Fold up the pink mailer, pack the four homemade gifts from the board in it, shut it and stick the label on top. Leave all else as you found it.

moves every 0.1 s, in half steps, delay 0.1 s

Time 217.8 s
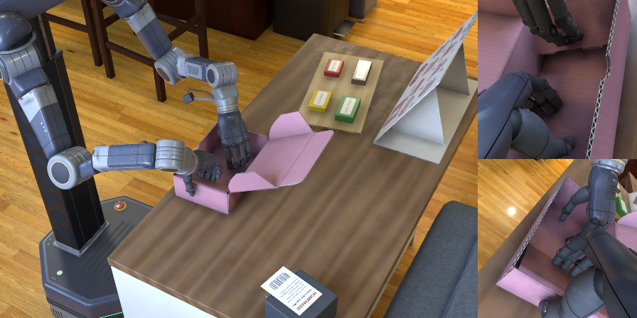C543 R463816571502600503547497588050t515513624i521577625m504580626r488575622l473577609e386792564 L483825603501600500478500598041t515482624i521424625m504427625r488425622l473423609e440803688

R498510491498500499500t500507500m500496500r500497500l500498500
R500510492i500495500m500496500r500498500l500497500
R500510492498500501500t500503500i500494500r500498499
R500508492t500503499i500494500m500496499r500498499l500497500
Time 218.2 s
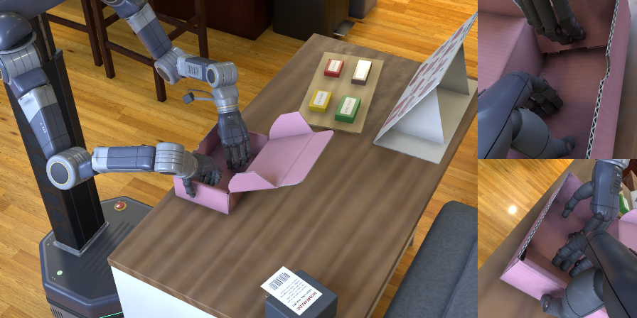C543 R463818569502600502547498588040t515521624i521575625m505576625r488573622l472574609e385793564 L483825603501600500478500597041t515481624i521424625m504427625r488425622l473423609e440803688

R500508492t500504499r500499500l500497500
R500508492i500495500m500497500l500497500
R500510492t500503500m500497500
Ri499495499l500498500 Lt500492499
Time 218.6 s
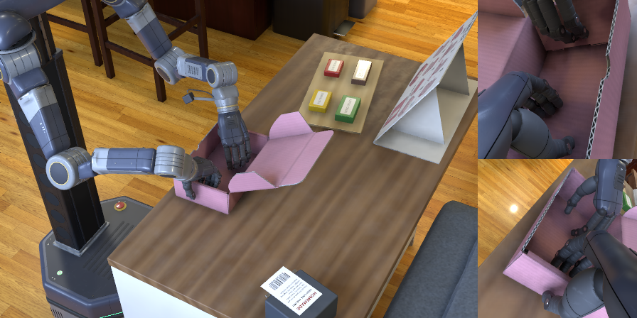C543 R462820568501600501547498588033t515525623i522572625m505573625r488572621l472570609e385793564 L483825603501600500478500598041t515481624i521424625m504427625r488425622l473423609e440803687

R501504496t500503500i499495499m499497500r500499500l500498500
Rl500498500
R502500501t500502500i500495500m500497500l500498500 L502502501500500500500
R502500501t500503500i500495500r500499500l500498500
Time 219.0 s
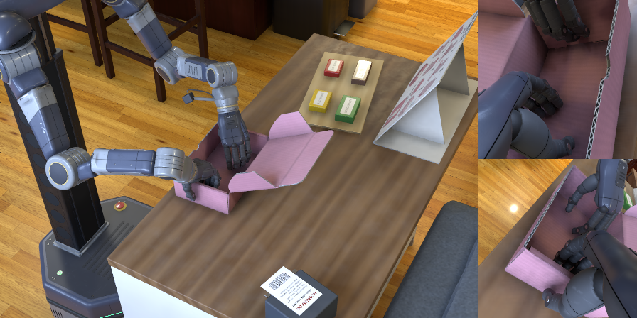C543 R462820568501600501547498588027t516528623i521570625m504571625r488571621l473568609e385793564 L483825603500600500478500597039t515480624i521424625m504427625r488425622l473423609e440803687

Rt500504499i500494499m500497499l500498500 L500502500
Rt500507499i500495499m500497500r500499500l500498500 Li500501500
Rt500508498i500494499m500496499r500499500l500498500
R498500501t501509498i499494499r500499500l500498500 L497504503t500507501i500497500m500498500
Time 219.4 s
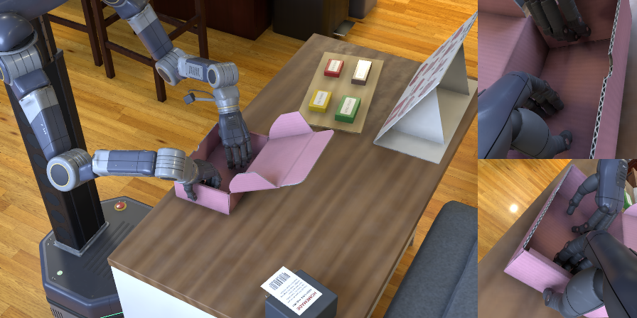C543 R463820567501600501547498588024t515529623i521567625m504568625r488570621l473566609e384793564 L483825603501600500478500597031t515474623i521428625m504427625r488425622l473423609e440804688

R497506497499498502500t501511497i499493498m500496499r500499500l500498500 L496518505504502501500
R493510494498498501500t501512497i499492498r500498500 L493532509i500496501
R493512494i500490498m500495499 L493534509506502502500t499508502i500495502
R495514495t501511497r500498500 L494536507t499509502m500499501
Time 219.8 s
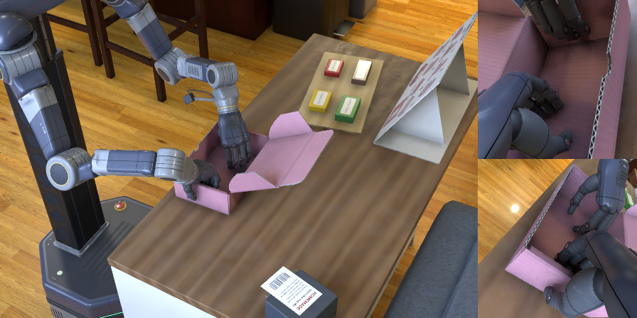C543 R462821567501600501546499589022t515531623i521568625m504568625r488569621l473564609e384793564 L483825603501600499478501598032t515474623i521427624m504426625r488425622l473423609e440803688

Rt502512496i500488497m500494498 Lt499511502
R497512495499500504500t502513496i500487497r500498499 L494536507t499513502i501495501
Rt502514495i500487496m501493498 Lt499514502
Rt502515495i500486496 Lt499515502m499500500
